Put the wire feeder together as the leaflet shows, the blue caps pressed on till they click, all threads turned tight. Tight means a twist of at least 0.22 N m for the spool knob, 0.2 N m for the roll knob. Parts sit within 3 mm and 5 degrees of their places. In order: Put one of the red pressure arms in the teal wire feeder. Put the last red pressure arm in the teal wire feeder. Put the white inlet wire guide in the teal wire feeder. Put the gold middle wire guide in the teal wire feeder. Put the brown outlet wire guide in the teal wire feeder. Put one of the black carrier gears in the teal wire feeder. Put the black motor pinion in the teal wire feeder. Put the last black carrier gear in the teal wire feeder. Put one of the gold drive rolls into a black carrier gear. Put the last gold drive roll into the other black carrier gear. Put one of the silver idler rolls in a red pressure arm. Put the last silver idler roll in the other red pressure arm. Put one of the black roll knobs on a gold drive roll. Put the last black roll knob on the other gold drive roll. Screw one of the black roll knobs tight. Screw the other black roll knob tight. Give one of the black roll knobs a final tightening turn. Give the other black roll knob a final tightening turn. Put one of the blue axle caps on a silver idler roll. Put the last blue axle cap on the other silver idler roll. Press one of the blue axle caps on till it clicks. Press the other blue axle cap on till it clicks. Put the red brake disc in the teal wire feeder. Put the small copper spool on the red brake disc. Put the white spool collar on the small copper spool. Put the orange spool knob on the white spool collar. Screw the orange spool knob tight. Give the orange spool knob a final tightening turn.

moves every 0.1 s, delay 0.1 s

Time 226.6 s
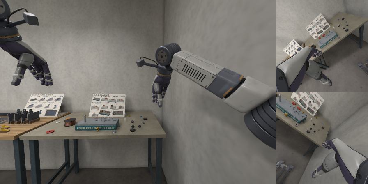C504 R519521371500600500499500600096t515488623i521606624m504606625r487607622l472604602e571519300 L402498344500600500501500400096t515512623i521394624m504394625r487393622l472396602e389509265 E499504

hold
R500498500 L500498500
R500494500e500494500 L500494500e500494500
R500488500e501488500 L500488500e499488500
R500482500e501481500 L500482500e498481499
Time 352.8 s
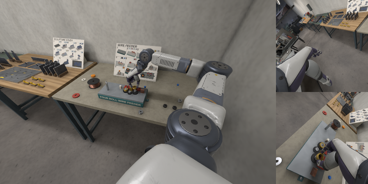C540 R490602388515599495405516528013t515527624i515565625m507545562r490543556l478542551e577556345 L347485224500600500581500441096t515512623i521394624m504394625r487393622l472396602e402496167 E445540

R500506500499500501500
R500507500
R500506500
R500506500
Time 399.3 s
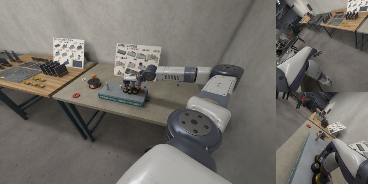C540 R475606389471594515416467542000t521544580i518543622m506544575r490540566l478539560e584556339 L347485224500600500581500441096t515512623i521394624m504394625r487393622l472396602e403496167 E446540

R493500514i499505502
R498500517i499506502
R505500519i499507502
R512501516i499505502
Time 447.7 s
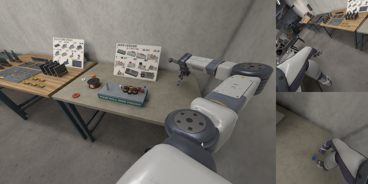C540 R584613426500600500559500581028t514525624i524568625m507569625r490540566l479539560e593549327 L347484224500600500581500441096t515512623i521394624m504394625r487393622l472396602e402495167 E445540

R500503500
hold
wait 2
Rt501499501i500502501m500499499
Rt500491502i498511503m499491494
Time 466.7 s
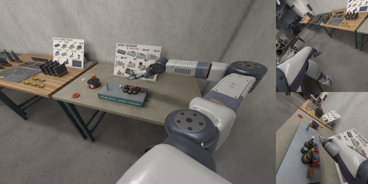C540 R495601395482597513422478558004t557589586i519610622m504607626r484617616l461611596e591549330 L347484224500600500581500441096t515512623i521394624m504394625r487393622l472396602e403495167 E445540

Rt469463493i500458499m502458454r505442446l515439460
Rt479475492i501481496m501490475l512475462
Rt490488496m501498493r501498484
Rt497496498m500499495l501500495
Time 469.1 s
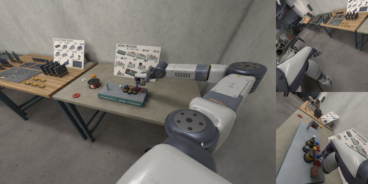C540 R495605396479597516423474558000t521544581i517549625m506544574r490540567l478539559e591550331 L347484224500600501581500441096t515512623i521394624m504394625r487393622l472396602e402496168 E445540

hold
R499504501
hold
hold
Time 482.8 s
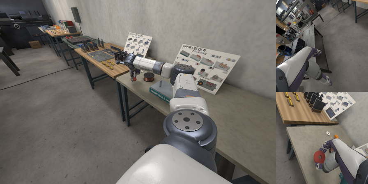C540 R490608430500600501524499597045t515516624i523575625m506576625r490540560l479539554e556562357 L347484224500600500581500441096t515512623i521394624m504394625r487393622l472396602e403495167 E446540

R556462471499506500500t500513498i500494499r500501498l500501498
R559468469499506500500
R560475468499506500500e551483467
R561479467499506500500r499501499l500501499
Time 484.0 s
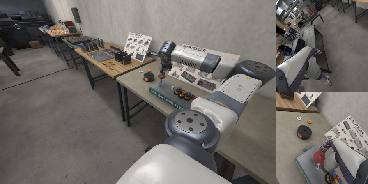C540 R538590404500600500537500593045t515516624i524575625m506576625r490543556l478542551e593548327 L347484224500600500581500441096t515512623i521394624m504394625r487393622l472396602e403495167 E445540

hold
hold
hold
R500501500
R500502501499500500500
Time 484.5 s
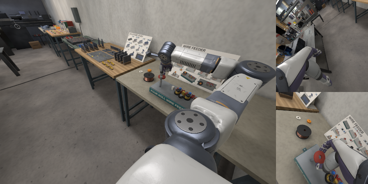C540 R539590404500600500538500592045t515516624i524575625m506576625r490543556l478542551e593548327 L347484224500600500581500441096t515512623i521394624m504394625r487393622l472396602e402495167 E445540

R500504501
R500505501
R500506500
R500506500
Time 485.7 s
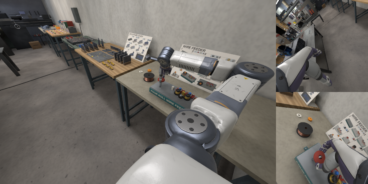C540 R539597405500600499538501592045t516516624i524575625m506576625r490543556l478542551e593550327 L347485224500600500581500441096t515512623i521394624m504394625r487393622l472396602e402496167 E445540

R500506500
R500505500
R500506500
R500506500
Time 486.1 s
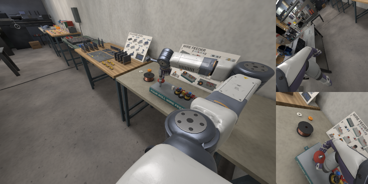C540 R539599405500600499538501592045t516516624i524575625m506576625r490543556l478542551e593549327 L347484224500600500581500441096t515512623i521394624m504394625r487393622l472396602e403495167 E445540

R500506500t500513498
R500506500
R500506500
R500506500
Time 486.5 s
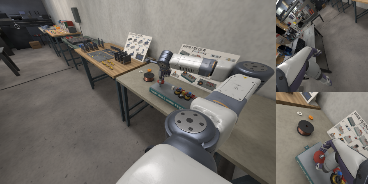C540 R539602405500600499538501592045t516516624i524575625m506576625r490543556l478542551e593549327 L347484224500600500581500441096t515512623i521394624m504394625r487393622l472396602e403495167 E445540

R500506500
R500506500
R500506500
R499506500
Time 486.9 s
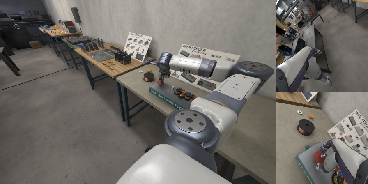C540 R539604405500600499538501592045t516516624i524575625m506576625r490543556l478542551e593549328 L347484224500600500581500441096t515512623i521394624m504394625r487393622l472396602e403495167 E445540

R499506500
R500506500
R500506500
R500506500
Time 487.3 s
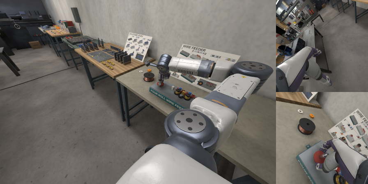C540 R539606405500600499538501592045t516516624i524575625m506576625r490543556l478542551e593549328 L347484224500600500581500441096t515512623i521394624m504394625r487393622l472396602e403495167 E445540

R500506500
R500506500
R500507500
R500507500
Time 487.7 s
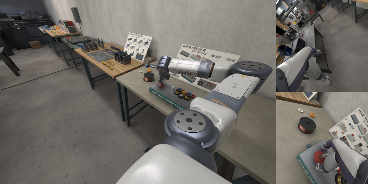C540 R538609405500600499538501592045t516516624i524575625m506576625r490543556l478542551e592549328 L347484224500600500581500441096t515512623i521394624m504394625r487393622l472396602e403495167 E445540

R500506500
R500505500
R500504499
R500503499
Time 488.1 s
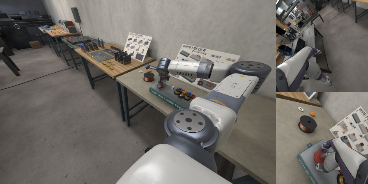C540 R539611405500600499538501592045t516516624i524575625m506576625r490543556l478542551e592549328 L347484224500600500581500441096t515512623i521394624m504394625r487393622l472396602e403495167 E445540

hold
Rt499513498
hold
Rt499510499i499495500m500495499
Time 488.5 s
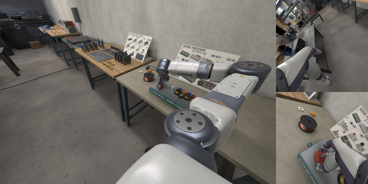C540 R539612404500600499538501592045t515516624i524575625m506576625r490543556l478542551e592549328 L347484224500600500581500441096t515512623i521394624m504394625r487393622l472396602e403495167 E445540

Rt501503500i500498500m500498500
Rt501499500i500501500m500501500
Rt501497500i500503500m500503500
Rt500495500i500505500m500505500
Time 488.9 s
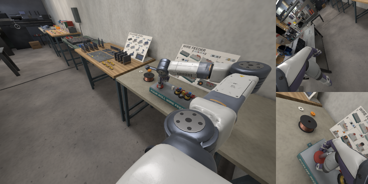C540 R539612404500600499538500592048t515514624i524577625m506577625r490543556l478542551e592549328 L347484224500600500581500441096t515512623i521394624m504394625r487393622l472396602e402495167 E445540

Rt500494500i500508500m500507500r500498504l500498504
Rt500497500i500508500m500507500r500499504l500499503
Ri499506500m500506500r500498507l501498506
R500498501i499502500l500500503
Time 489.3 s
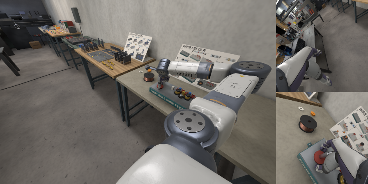C540 R539612404500600499538500592060t515509624i524585626m506584625r490541560l478541554e592549328 L347484224500600500581500441096t515512623i521394624m504394625r487393622l472396602e403495167 E445540

R500487502500500501500i500499500r500499505l500500503
R499474504501501502500i500498500m500499500r500500502l500500502
R495461514504503504500m500498500r500500502
R491457526506505505500i500499500m500497500
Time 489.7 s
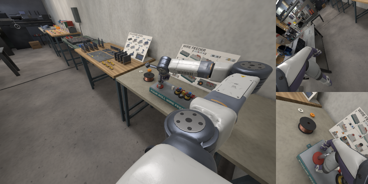C540 R538607405499600500538501592061t515509624i524585626m506587625r490540565l478540557e593548328 L347484224500600500581500441096t515512623i521394624m504394625r487393622l472396602e403495167 E445540

R483467543507507507500l501500501
R478484556508508508500
R475503564510508509500l500499501
R475515565510508508500l500499501
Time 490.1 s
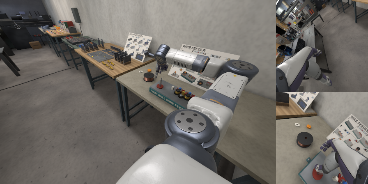C540 R531594423490599510547496588060t515509624i524584626m506584625r490540566l479540559e583552340 L347484224500600500581500441096t515512623i521394624m504394625r487393622l472396602e403495167 E445540

R477524560510508507500
R479529553509507506500
R484528541508505504500
R489524529505503503500
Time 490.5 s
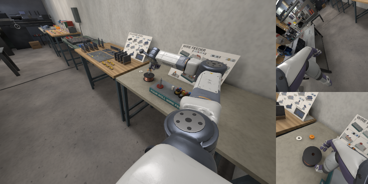C540 R523603446482596523556491582060t515509624i524584626m506584625r490540566l479539560e569557350 L347484224500600500581500441096t515512623i521394624m504394625r487393622l472396602e403495167 E445540

R494518517
R497513509
R498508504
R499506502
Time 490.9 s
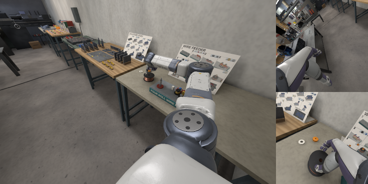C540 R520609453481595526558489581060t515509624i524584626m506584625r490540566l479539560e565559353 L347484224500600500581500441096t515512623i521394624m504394625r487393622l472396602e402495167 E445540

R499503501501500500500
hold
hold
hold
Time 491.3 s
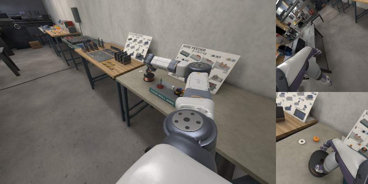C540 R520610453481594527558488581060t515509624i524584626m506584625r490540566l479539560e565560353 L347484224500600500581500441096t515512623i521394624m504394625r487393622l472396602e403495167 E445540

Rt500499501i500502500m500501500
Rt500488500i500514497m500508499r500500504l500500501
Rt498472495i499531491m500523495r498509529l501498513
Rt499463487i498538484m499533490r496544548l497520540
Rt499467483i498530485m498536485r496578536l492562539
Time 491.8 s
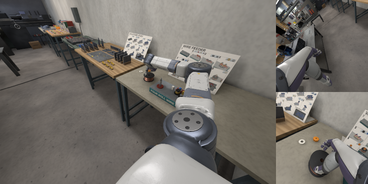C540 R520610453481594527558488581096t514490623i523607620m506600623r490543586l479537569e565560353 L347484224500600500581500441096t515512623i521394624m504394625r487393622l472396602e403495167 E445540

Ri498516490m498524488r498572511l489584508
Rt501492492m499512492r502547490l491563484
Rr502521490l499528480
Rl501508491
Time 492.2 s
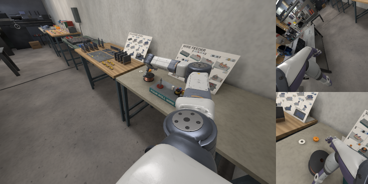C540 R520610453481594527558488581096t514464608i521629608m504629609r486621610l468617592e565560353 L347484224500600500581500441096t515512623i521394624m504394625r487393622l472396602e403495167 E445540

R500502499t500508507i500488510m500489510r500491509l504494507
R500504498t500512510r500489510
R500507497t500511509i500486510m500488510r500487509l502492508
R500508498t500509505m500494504r500493504l501495504
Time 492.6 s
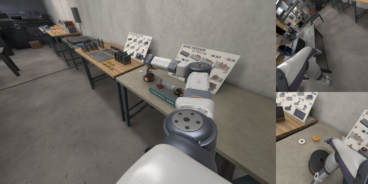C540 R520611453481594527558488581096t515472614i521619616m504620617r488620614l471617593e565560353 L347484224500600500581500441096t515512623i521394624m504394625r487393622l472396602e403495167 E445540

R500508499m500495503l500496504
R500508500t500504502
R500508500t500497499i500498501m500498501
R500508500t500494497i501500500
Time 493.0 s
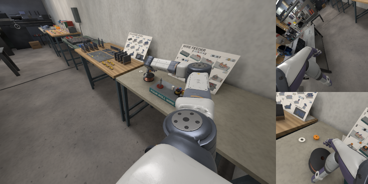C540 R520615452481594527558489581096t515480619i521613620m504614621r488615617l472612597e565560353 L347484224500600500581500441096t515512623i521394624m504394625r487393622l472396602e403495167 E445540

R500508500t500501500
R501508500i500499500m500499500
R501508500t500502501i500501500m499500500
R500508500t500501500i499500500m500499500
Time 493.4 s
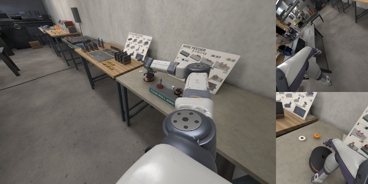C540 R520618452481594527558489581096t515479618i521612620m504614621r488615617l472612597e564561353 L347484224500600500581500441096t515512623i521394624m504394625r487393622l472396602e403495167 E445540

R500508500t500505501i500497501m500498500
R500507500t500501501i500499500m500501500
R500505500i500501500m500501500
hold
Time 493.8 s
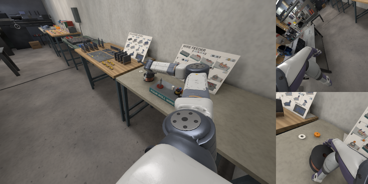C540 R520621452481594527558489581096t515481619i521611620m504613621r488615617l472612597e564561353 L347484224500600500581500441096t515512623i521394624m504394625r487393622l472396602e403495167 E445540

R500501500
hold
hold
Rt500506503i500494503m500495503r500495503l500496503
hold
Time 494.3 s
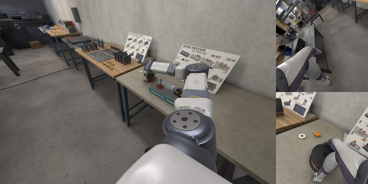C540 R520621452481594527558488581096t515481620i521612621m504613622r488614618l472611598e564561354 L347484224500600500581500441096t515512623i521394624m504394625r487393622l472396602e403495167 E445540

Rt500506503i500494503m500495503r500495503l500496503
Rt500504502i500496502m500495502r500495502l500494504
Rt500499499i500501500m500495501r500495502l500494504
Rm500495501r500496501
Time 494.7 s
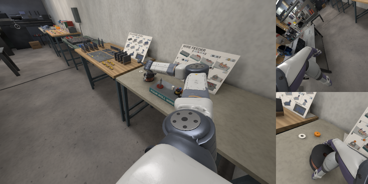C540 R520621452481594527558488581096t515484622i521609623m504607625r488608621l472605602e564561354 L347484224500600500581500441096t515512623i521394624m504394625r487393622l472396602e403495167 E445540

R500501500499501500500m500495500r500494500l501497502
Ri500499500m500495500r500495500l501496502
Rt500499500m500495500r500495500
Rm500495500r500495500
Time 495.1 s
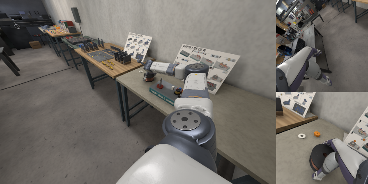C540 R520621452481595527559489580096t515484621i521609623m504599625r488600621l472599605e564561354 L347484224500600500581500441096t515512623i521394624m504394625r487393622l472396602e403495167 E445540

R500500500m500495500r500495500l500498501
Rt500501500m500499500r500499500l499500500
Rt500526505i499487504m500494500r500501500
Rt502552502i499473505m500487500r500502500l500501500
Rt504568491i499462504m500480499
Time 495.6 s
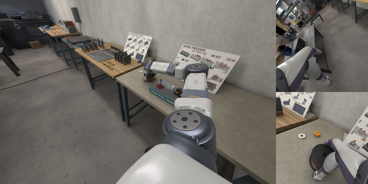C540 R520621452481595527559489580093t515493623i521606624m504596625r488597621l472598606e564561354 L347484224500600500581500441096t515512623i521394624m504394625r487393622l472396602e402495167 E445540

Rt504560490i499463503m501479498
Rt505563489i498454502m501469495r500492500l500494503
R501502501499500500500
Rt504562488i498453501m502466495r500491501
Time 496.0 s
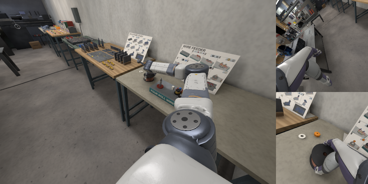C540 R520621452482594528559488580084t515502624i522605624m503597625r488595621l472594608e564561354 L347484224500600500581500441096t515512623i521394624m504394625r487393622l472396602e403495167 E446540

Ri498452501r500491501l501497501
hold
Ri498454501l501501500
R500500501
R501499501
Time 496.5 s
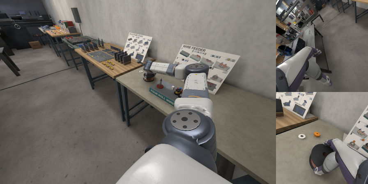C540 R520621452482594528559487580084t516500624i522603624m503596625r487592622l472591609e564561354 L347484224500600500581500441096t515512623i521394624m504394625r487393622l472396602e403495168 E445540

R501496501t502565488r501493500l500502499
R501494501m502469495l500499500
R500490500
R500487500
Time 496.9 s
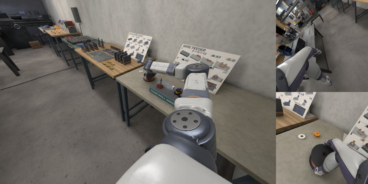C540 R520620452482594527559488580084t515500624i522603624m503596625r487592622l473592608e564561353 L347484224500600500581500441096t515512623i521394624m504394625r487393622l472396602e403495167 E445540

R500484499
R500483499
R500484498
hold
